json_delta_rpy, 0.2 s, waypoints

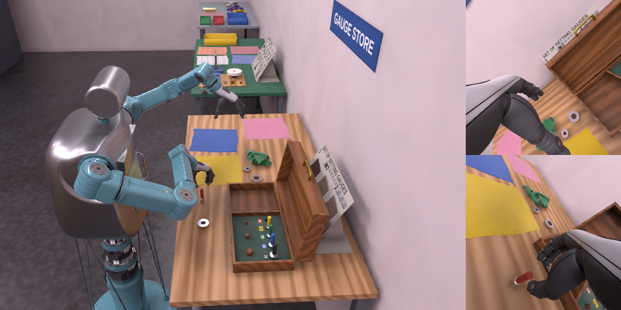R 376 145 115, 0 -1 -100, 88 48 -1, 40, tips 15 19 124, 24 74 125, 6 74 125. L 507 276 383, 0 0 -100, -100 0 0, 96, tips 15 12 123, 21 -106 124, 4 -106 125. Base. Camera 416 -1245 1143, 6 84 -53, 100 -7 0

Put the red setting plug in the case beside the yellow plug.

{"right": {"position": {"x": -2.1, "y": 1.8, "z": -5.5}, "rotation": {"roll": 0.2, "pitch": 0.1, "yaw": 0.0}, "grip": 0.41, "thumb": {"thumb_x": 0.1, "thumb_y": -0.3, "thumb_z": 0.0}, "index": {"index_x": 0.0, "index_y": 0.1, "index_z": 0.0}, "middle": {"middle_x": -0.3, "middle_y": -0.2, "middle_z": -0.1}}, "left": {"position": {"x": -0.1, "y": -0.2, "z": 0.2}}, "base": {"forward": 0.1, "left": 0.0, "turn_left": 0.0}}
